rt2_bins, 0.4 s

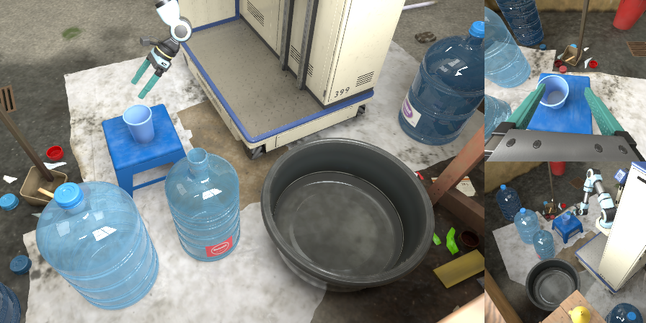R 163 -606 377, 4 -74 -67, -100 2 -8, 80. Camera 1199 -730 1241, -55 27 -79, 45 89 -1

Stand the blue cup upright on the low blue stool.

1 128 128 128 128 128 128 1
